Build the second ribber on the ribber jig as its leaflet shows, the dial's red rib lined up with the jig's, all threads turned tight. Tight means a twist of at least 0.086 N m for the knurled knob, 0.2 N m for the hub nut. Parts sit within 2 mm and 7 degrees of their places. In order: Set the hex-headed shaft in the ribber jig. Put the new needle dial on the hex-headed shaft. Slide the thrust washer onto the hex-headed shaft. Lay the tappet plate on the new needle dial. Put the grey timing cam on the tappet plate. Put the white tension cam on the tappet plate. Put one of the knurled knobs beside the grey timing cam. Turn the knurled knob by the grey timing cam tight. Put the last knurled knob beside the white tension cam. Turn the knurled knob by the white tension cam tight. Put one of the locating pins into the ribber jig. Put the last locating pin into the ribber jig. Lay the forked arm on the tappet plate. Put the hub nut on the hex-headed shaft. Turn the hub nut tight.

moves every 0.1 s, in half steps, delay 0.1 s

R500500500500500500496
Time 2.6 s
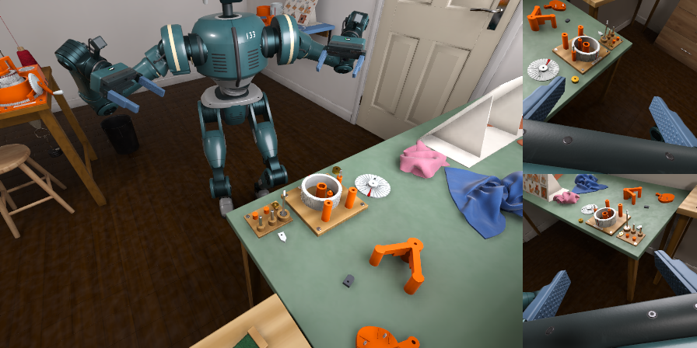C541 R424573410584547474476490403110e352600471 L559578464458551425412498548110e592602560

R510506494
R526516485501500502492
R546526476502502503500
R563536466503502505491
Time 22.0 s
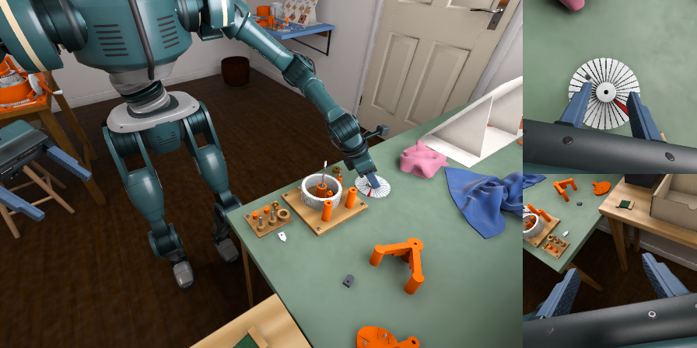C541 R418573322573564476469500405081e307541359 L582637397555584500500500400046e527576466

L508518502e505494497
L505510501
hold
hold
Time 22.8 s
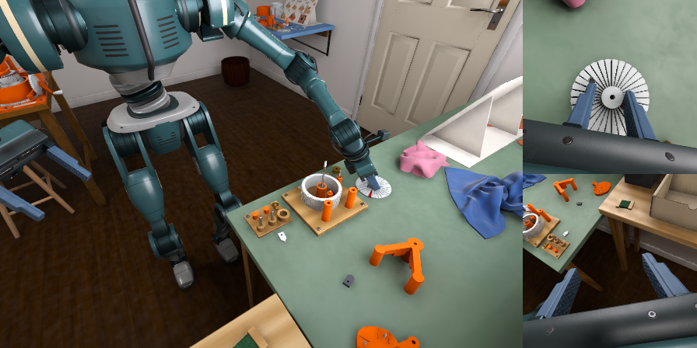C541 R418573322573564476469500405081e307541359 L584640397555584500500500400031e529575465

hold
hold
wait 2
L496484498500508500500
L493464495500518500500
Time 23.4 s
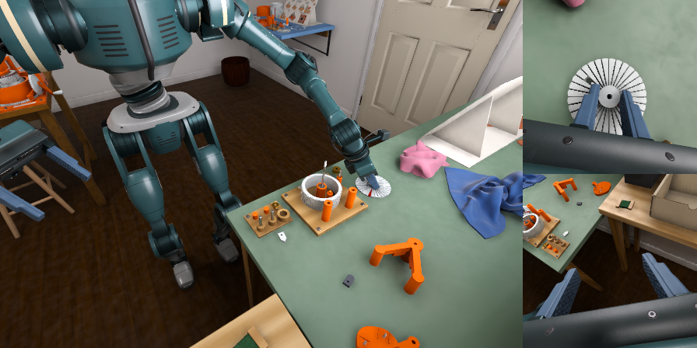C541 R418573322573564476469500405081e307541359 L584640397555584499499500400027e529575465

L482444489500536500500
L471436486500554500500
L465430483500566500500
L461426481500572500500
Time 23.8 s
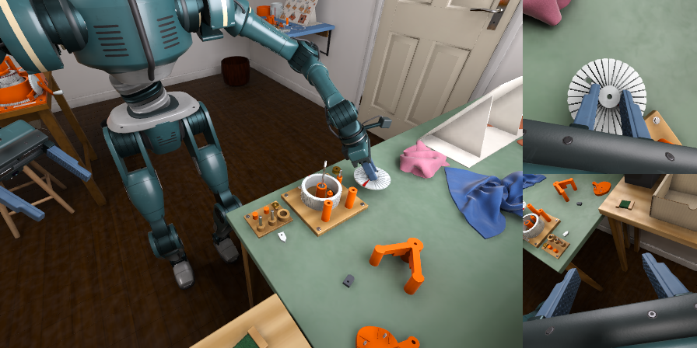C541 R418573322573564476469500405081e307541359 L579628394552584483468500405027e532569474

L460430479498574501500
L459440480498574501500
L459446480497574499500
L458452483497574499500
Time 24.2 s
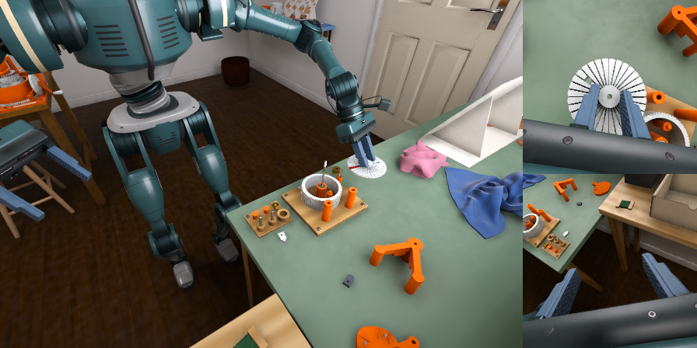C541 R418573322573564476469500405081e307541359 L571613390535584458423500436027e536556484

L456452484498574501500
L457452485498574501500
L460456486498568501500
L465460488498562501500
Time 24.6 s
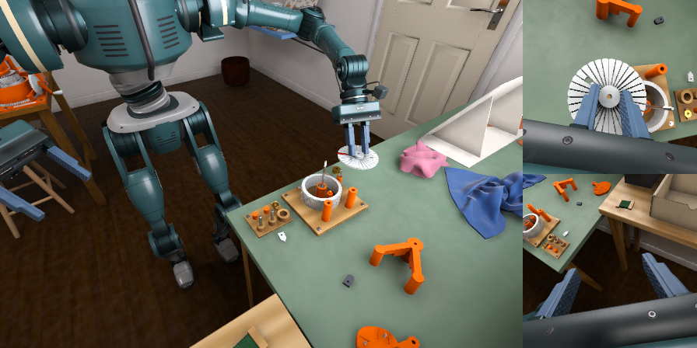C541 R418573322573564476469500405081e307541359 L561603387507583445401499485027e538547488

L472470491498548501500
L481482495500532500500
L492490498500518500500
L497496499
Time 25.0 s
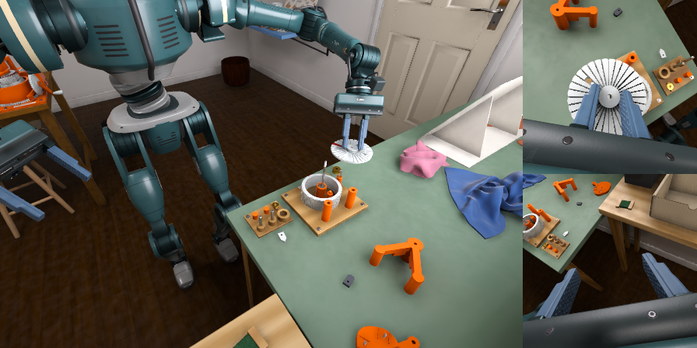C541 R418573322573564476469500405081e307541359 L556598385489583445401498516027e538547486

hold
hold
L482504497500498500500
L461508492
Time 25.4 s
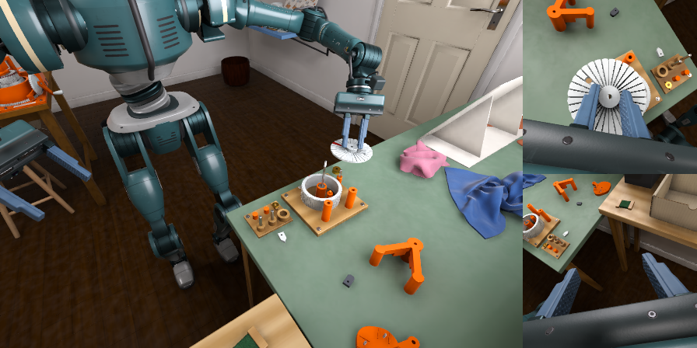C541 R418573322573564476469500405081e307541359 L556597385489583445402498518027e538548486

L441512490501498497500
L433514488502496499500
L446514490
L464514493
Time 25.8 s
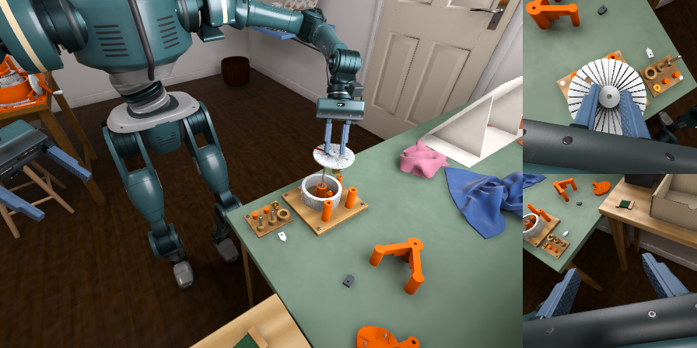C541 R418573322573564476469500405081e307541359 L543600382491583445401499515027e538548486

L482514497500500500500
L493512500
L500512500
L500510500
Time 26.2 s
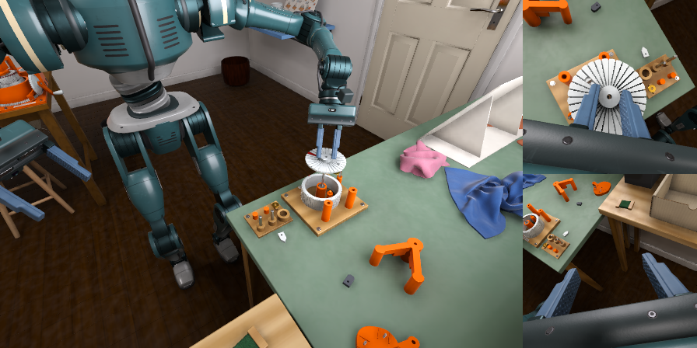C541 R418573322573564476469500405081e307541359 L540603382491583446401499515027e538550486

L500506500
hold
hold
hold
L500516500
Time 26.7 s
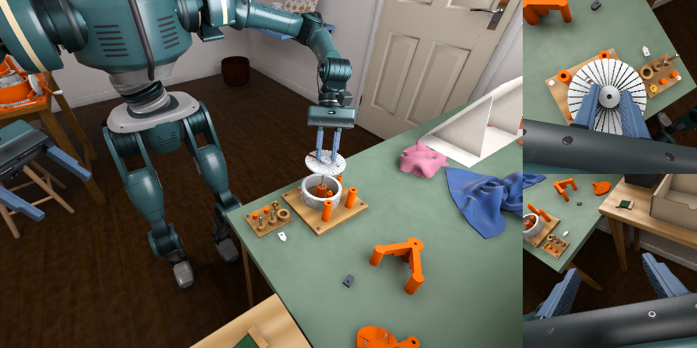C541 R418573322573564476469500405081e307541359 L540605382491583446401499515027e538551486

L500532500
L500542500
L500546500
L500546500
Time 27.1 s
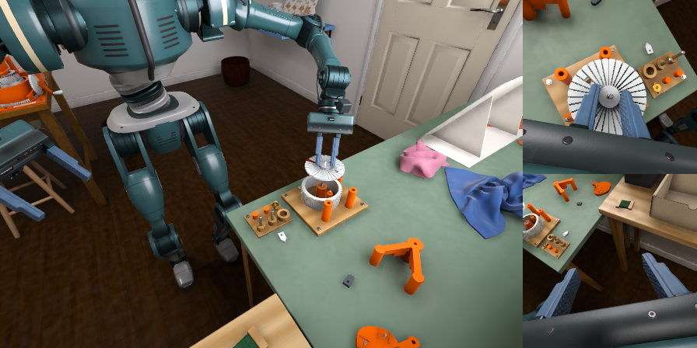C541 R418573322573564476469500405081e307541359 L540610382491583446401499515027e537553485

L500544500
L499540498
L499532498
L499518498
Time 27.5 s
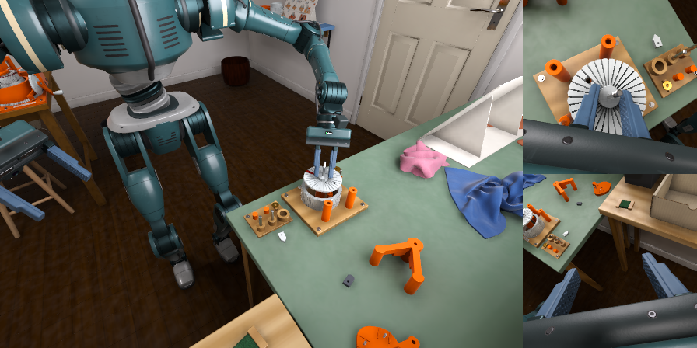C541 R418573322573564476469500405081e307541359 L540620382491584446401499515027e536557484

hold
hold
L499500498
L500504500
L500508500
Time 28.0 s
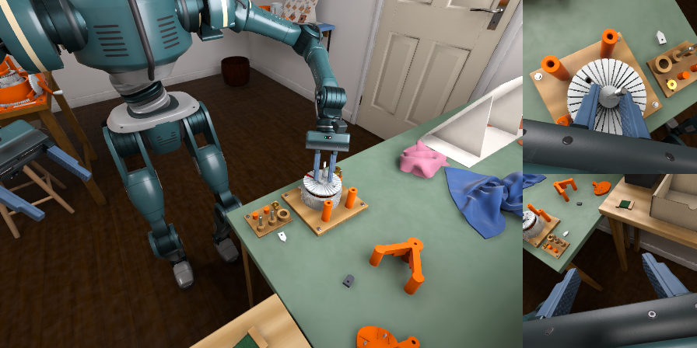C541 R418573322573564476469500405081e307541359 L540623382491584446401499515027e535558483

L500510500
L500508500
L500512500
L500514500502500499500
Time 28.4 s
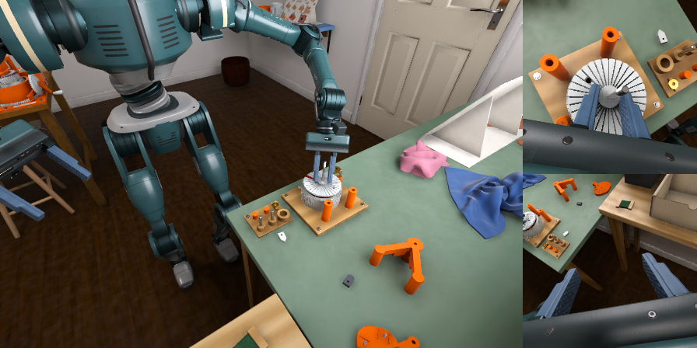C541 R418573322573564476469500405081e307541359 L540624382491583445401499515027e535559483

L500514500
hold
hold
L500502500505500501500
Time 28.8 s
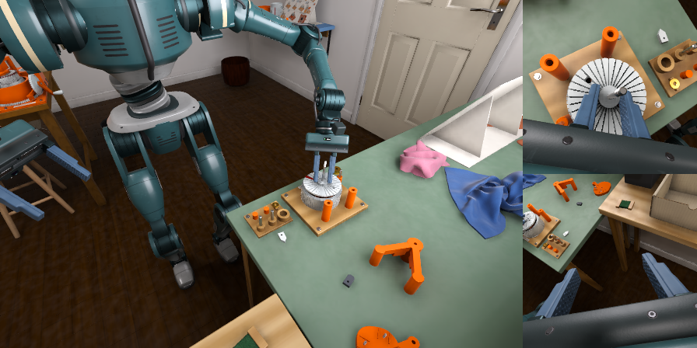C541 R418573322573564476469500405081e307541359 L540624382492583445401501515027e535559484

L500492500509500499500
L500490500
hold
L500496500
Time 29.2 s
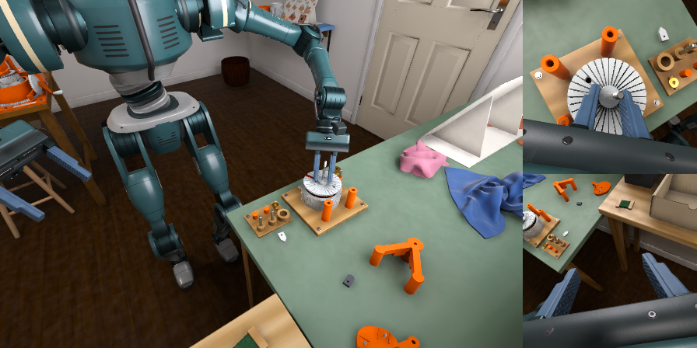C541 R418573322573564476469500405081e307541359 L540623382492585448401500515027e536558483

hold
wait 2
L500502500
L500506500503502501500
L500510500
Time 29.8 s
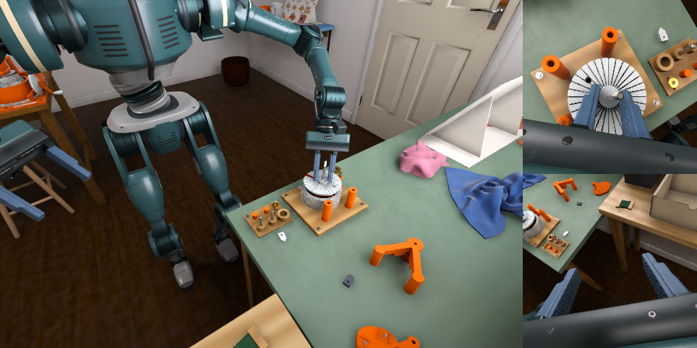C541 R418573322573564476469500405081e307541359 L540623382492585449401500516027e536558483

L502510499
L500510500
L500512500
L500514500
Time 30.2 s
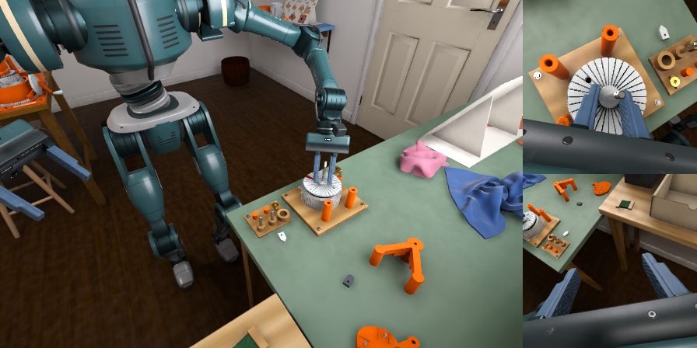C541 R418573322573564476469500405081e307541359 L540624382491585449401500516027e535559482

hold
hold
L500502500504500500500
L500492500507500500500
L500490500
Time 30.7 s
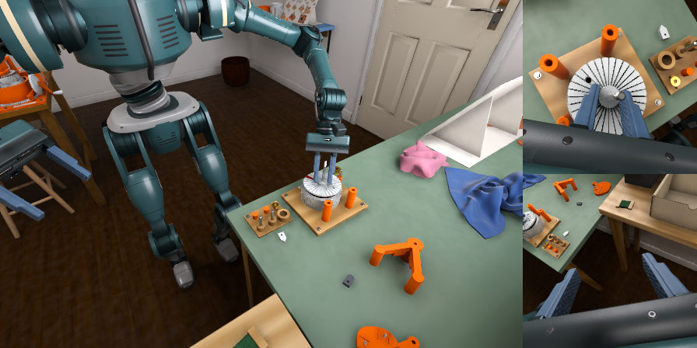C541 R418573322573564476469500405081e307541359 L540624382492586449401500517027e535559482

L500492500502500499500
hold
hold
hold
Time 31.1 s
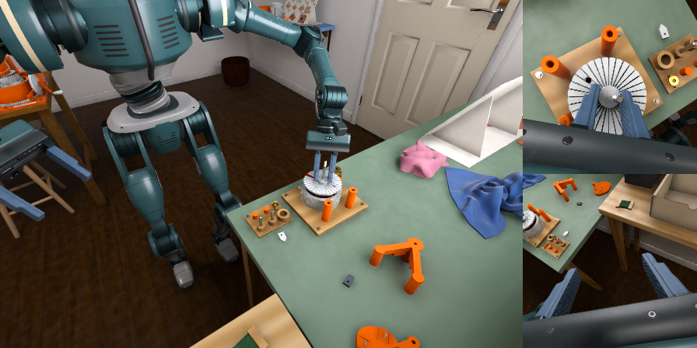C541 R418573322573564476469500405081e307541359 L540623382492587452401500516027e536559481

L500504500
L500508500
L500510500
L500510500502498499500
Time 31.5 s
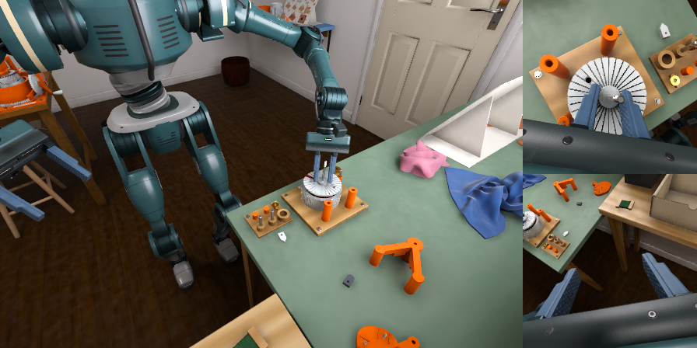C541 R418573322573564476469500405081e307541359 L540624382492587452401500517027e536559481

L500510500
L500512500
L500514500501500502500
hold
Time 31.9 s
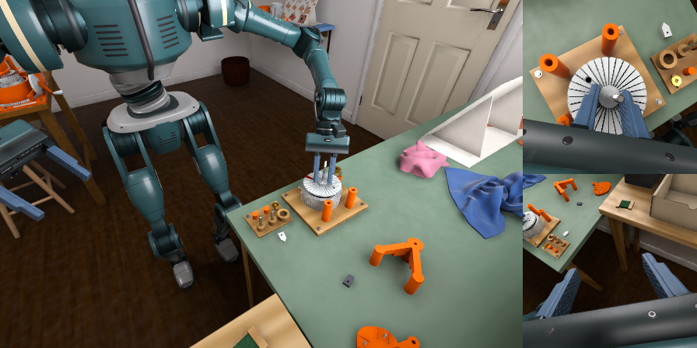C541 R418573322573564476469500405081e307541359 L540624382493587451401500516027e536559481

hold
L500500500505500501500
L500492500508502502500
L500490500
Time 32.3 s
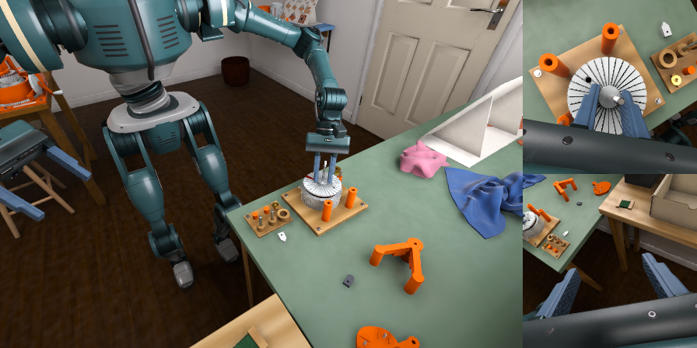C541 R418573322573564476469500405081e307541359 L540624382492588453401499516027e536559481

hold
hold
hold
hold
L500504500502498499500
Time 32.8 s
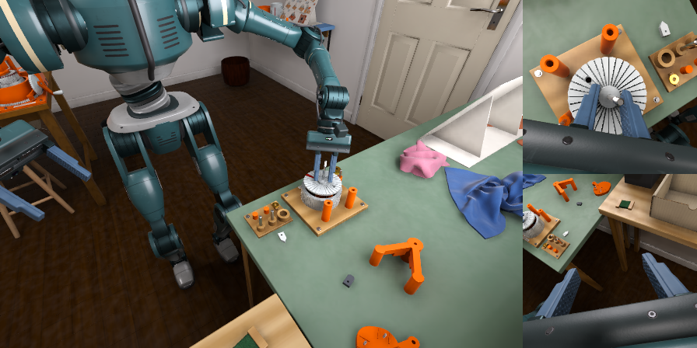C541 R418573322573564476469500405081e307541359 L540623382491589454401499517027e536559480

L500508500503498501500
L499510498
L500508500
L500510500
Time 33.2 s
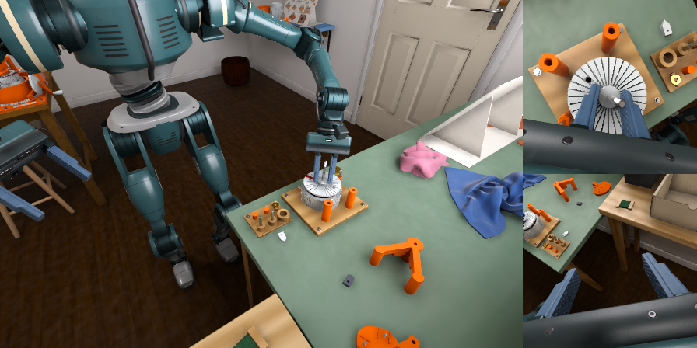C541 R418573322573564476469500405081e307541359 L540624382491589455401498516027e536560479

L500514500
hold
hold
L500506500503506501500
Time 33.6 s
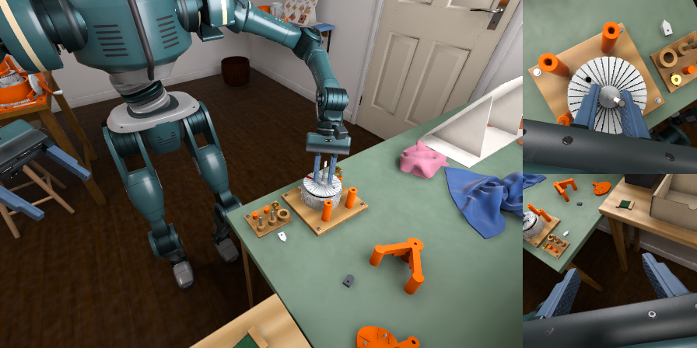C541 R418573322573564476469500405081e307541359 L540624382491589455401499516027e536560479

L500500500503514501500
L499498498503522501500
L499496498502528499500
L500494500502530499500
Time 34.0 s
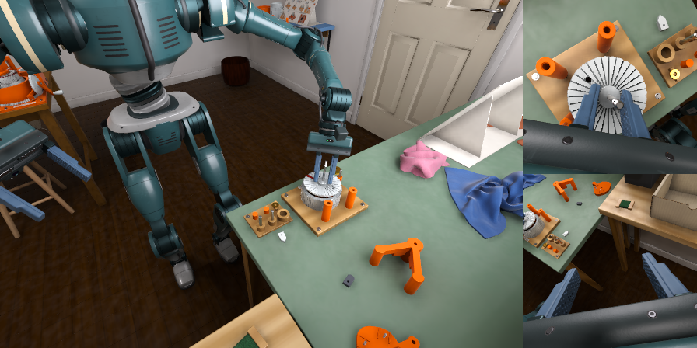C541 R418573322573564476469500405081e307541359 L540624382487589457403498525027e536560478

L500494500502530499500
L500496500502528499500
L500496500502522499500
L500498500502512499500
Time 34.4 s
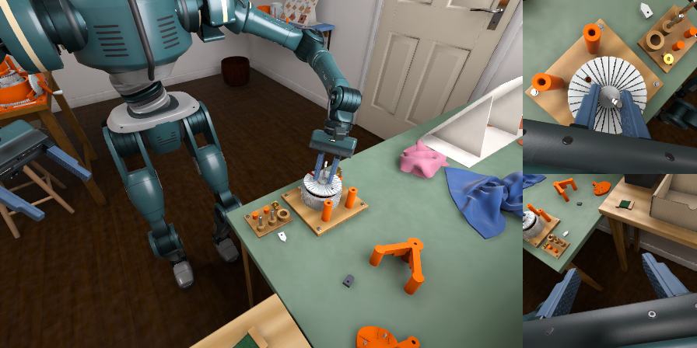C541 R418573322573564476469500405081e307541359 L540623382478590462411498546027e536560475

hold
hold
hold
L500502500
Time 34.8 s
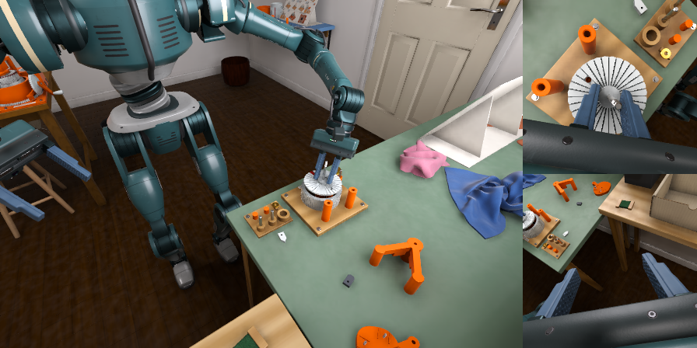C541 R418573322573564476469500405081e307541359 L540623382476590464414498551027e537560474

L498506501501500497500
L498510501
L498510501
L500508500
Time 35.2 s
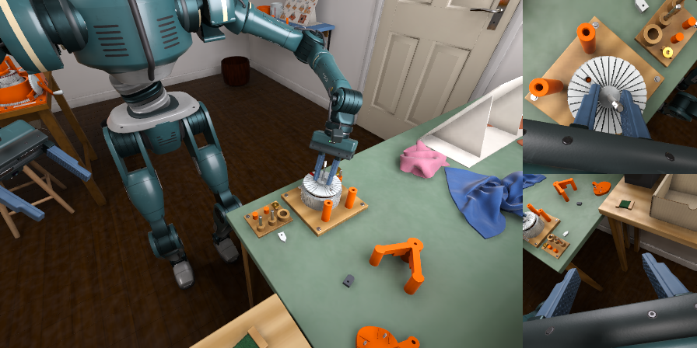C541 R418573322573564476469500405081e307541359 L539624382478591465414499551027e536561474

L500508500
L500506500
hold
L500502500
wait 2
L500500500500500500521
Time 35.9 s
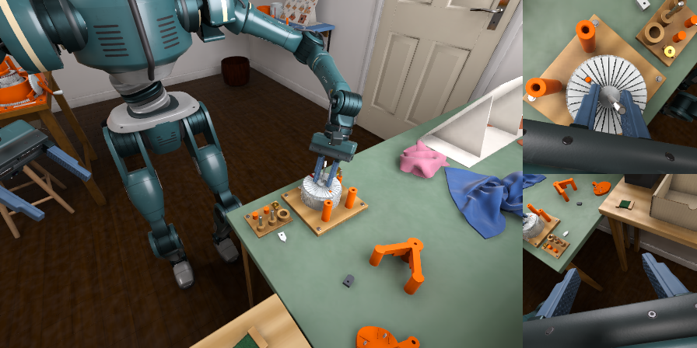C541 R418573322573564476469500405081e307541359 L539626382478591465414498551027e536561473

L500496500
L500478500
L500458500
L500440500
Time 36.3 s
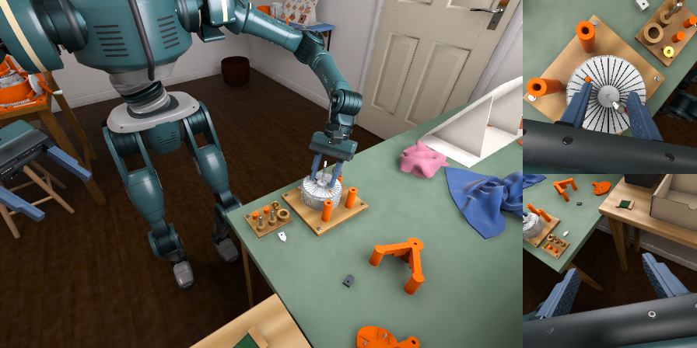C541 R418573322573564476469500405081e307541359 L539624382477591465414498551048e536561474

L500428500
L497422499498498501500
L486426499497494502500
L454446496485478506497
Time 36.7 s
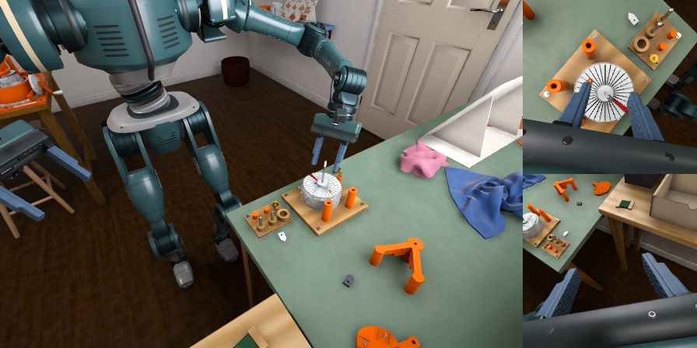C541 R418573322573564476469500405081e307541359 L539609382478591464414499550048e538555476

L423474494472464511500
L417522492470462512500
L426562492472468511497
L436582493474472508500
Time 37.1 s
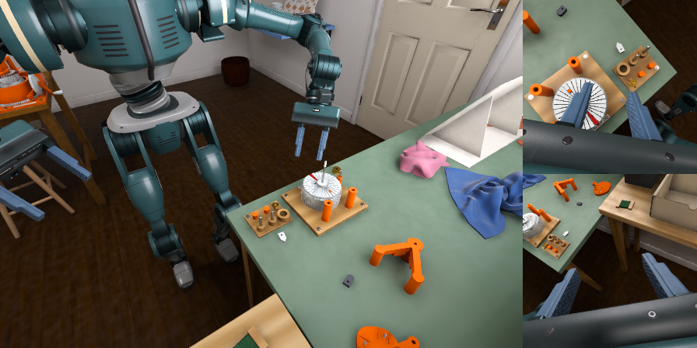C541 R418573322573564476469500405081e307541359 L526604381483582446405500530045e537552485

L437586495475472505500
L440578495477472504500
L449570495479476503500
L465552495482482501500
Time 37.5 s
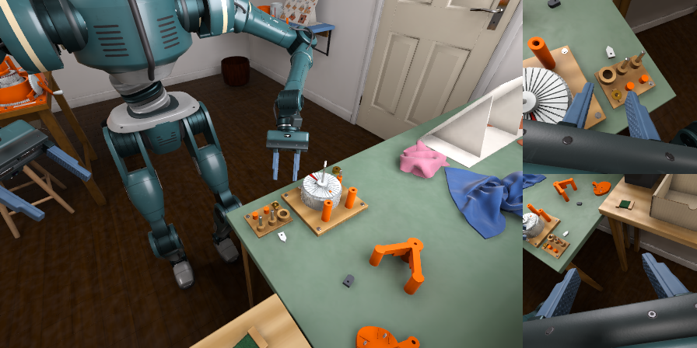C541 R418573322573564476469500405081e307541359 L512622380493570429400500510042e530564489

L478536499488486500500e439562519
L491518501e460536511
Le486512504
hold
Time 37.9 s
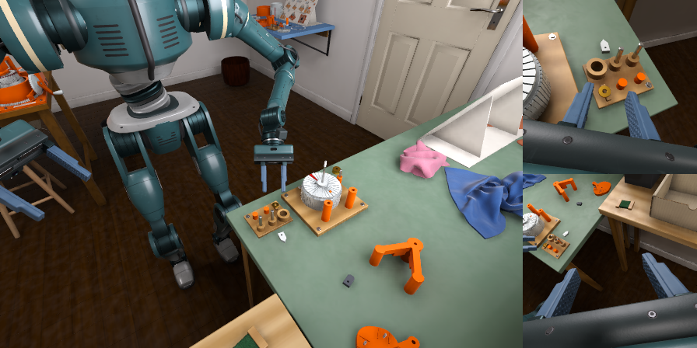C541 R418573322573564476469500405081e307541359 L506631379500564423400500500042e519577493

hold
L503512489500498500491
L504526479502496499488e475534484
L505530476e467540482
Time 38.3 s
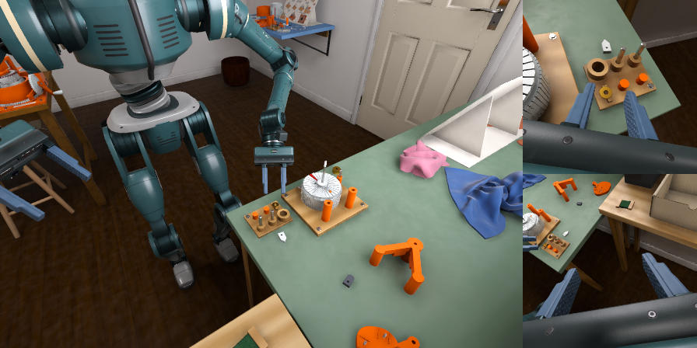C541 R418573322573564476469500405081e307541359 L507633378501564423400500499034e518578493

L505526481e469534486
L503520485e477526488
L499516487e482518489
L499508491
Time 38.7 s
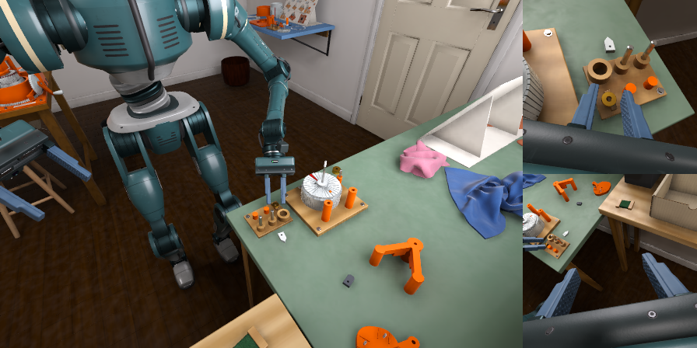C541 R418573322573564476469500405081e307541359 L507638374502564424400500498030e512586489

hold
hold
L501500502500500500470
hold
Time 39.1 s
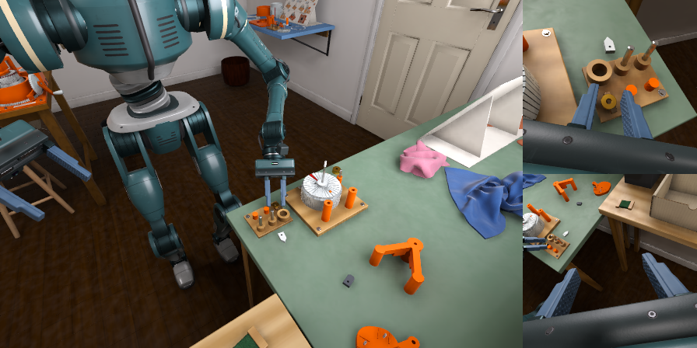C541 R418573322573564476469500405081e307541359 L507639373502564424400500498030e511587488

L500500500
hold
hold
hold
L505482501
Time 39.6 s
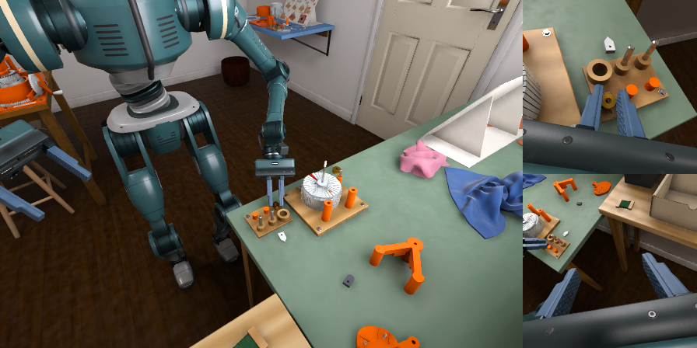C541 R418573322573564476469500405081e307541359 L508639373502564423400500498019e511587488

L512460505
L530440508500498500500
L546428513
L556420516
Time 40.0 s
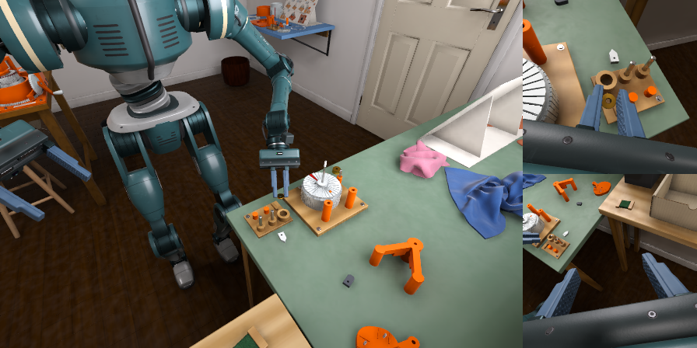C541 R418573322573564476469500405081e307541359 L512629375502564423400500497019e514583490

L558416517
L561412518e558412517
L562418515e552408514
L567436517500498500500
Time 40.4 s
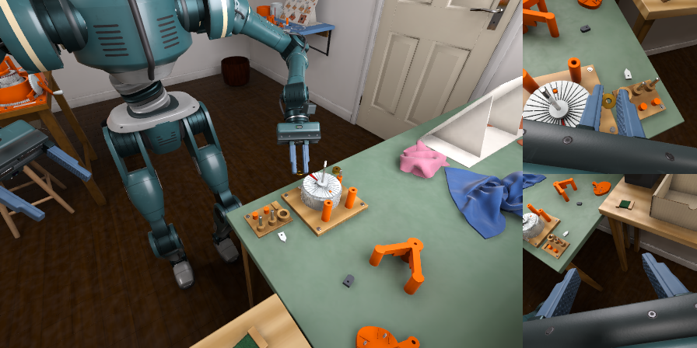C541 R418573322573564476469500405081e307541359 L525610378502564423400500497019e526567494

L571460519
L560486516
L543502510
L522506506
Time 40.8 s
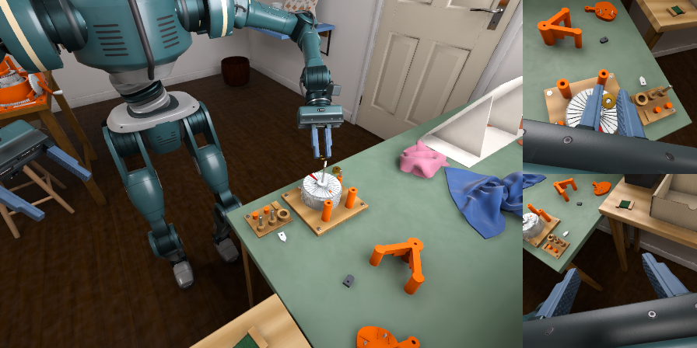C541 R418573322573564476469500405081e307541359 L539602382503564423400500496019e533551497

hold
hold
L500502500
hold
L500504496
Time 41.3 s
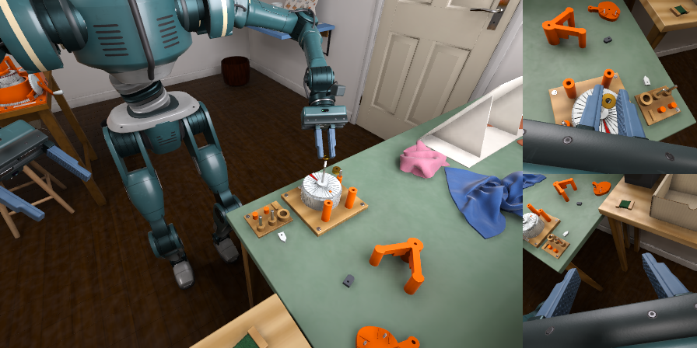C541 R418573322573564476469500405081e307541359 L540603382503564423400500496019e533550497

L500506493500502500500
L500508493
L501510497
L500510500
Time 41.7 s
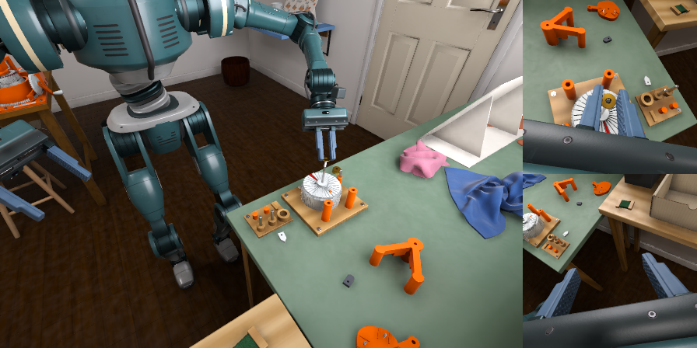C541 R418573322573564476469500405081e307541359 L540604381503564423400500497019e533552496

L500510500
L500508500
hold
hold
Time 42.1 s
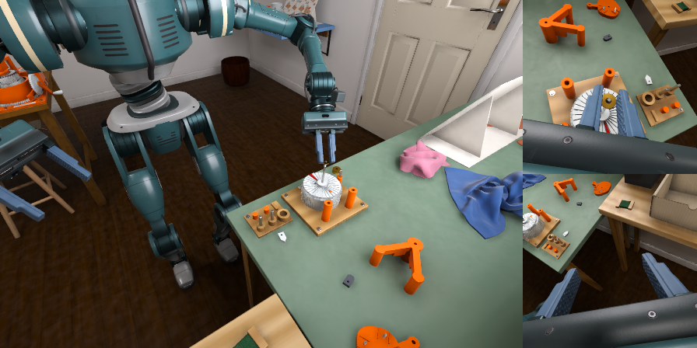C541 R418573322573564476469500405081e307541359 L540606381502564423400500497019e532553496

L500520500
L500540500
L500552500
L500554500
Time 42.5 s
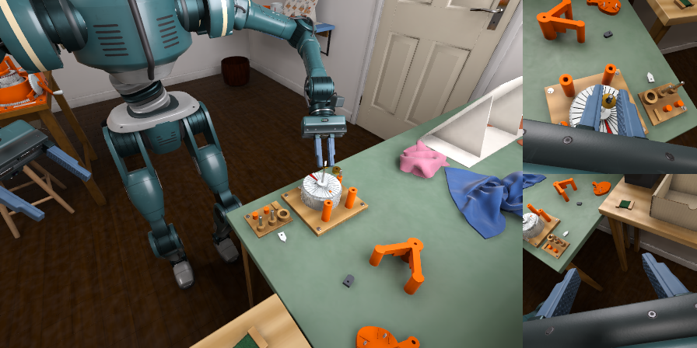C541 R418573322573564476469500405081e307541359 L540611381502564423400500497019e532556495

L500548500
L500540500
L500526500
L502516499
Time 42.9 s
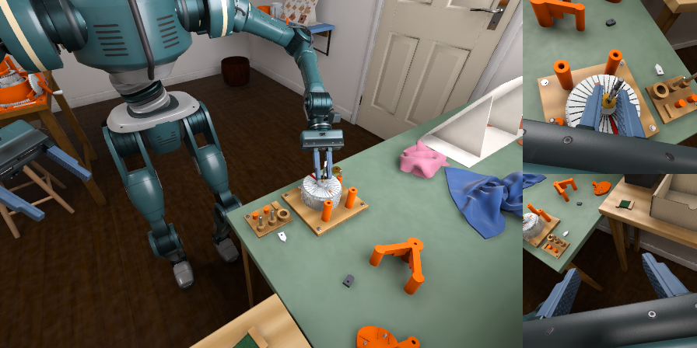C541 R418573322573564476469500405081e307541359 L540621381502564423400500497019e529562494

hold
L500502500
hold
hold
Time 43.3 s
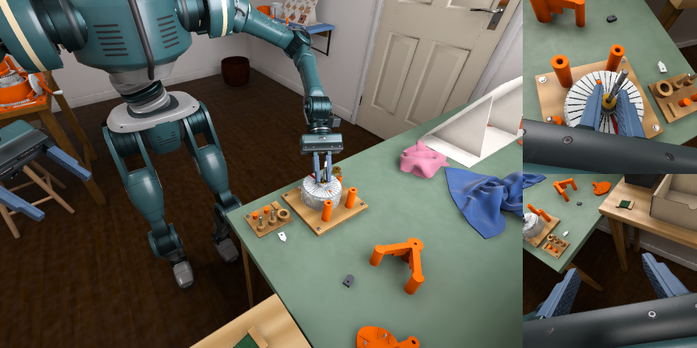C541 R418573322573564476469500405081e307541359 L541623381502564423400500497019e529563493

L500500500500502500515
hold
hold
hold
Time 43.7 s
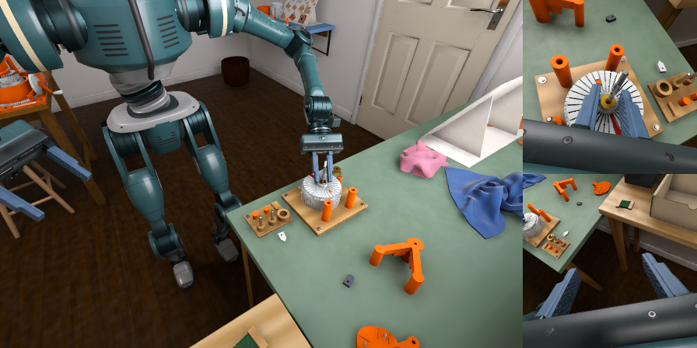C541 R418573322573564476469500405081e307541359 L541623381502564423400500498029e529563493

L500492507
L500478523500498500500
L499462538500500500505
L497450548503502501500
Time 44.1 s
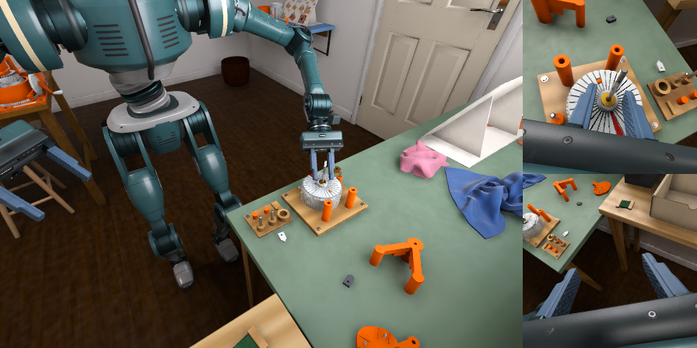C541 R418573322573564476469500405081e307541359 L541621383502564423400500497034e530560495

L496446541505510501540
L497450523509522499540
L496454509512530497540
L493454504513534499540
